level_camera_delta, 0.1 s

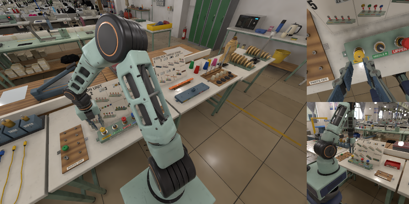R -338 579 365, -1 100 1, 83 0 56, 28. Base. Camera 725, 0 71 70, 100 0 0

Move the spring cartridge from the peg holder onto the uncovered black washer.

R457507466500500500501 B500500500
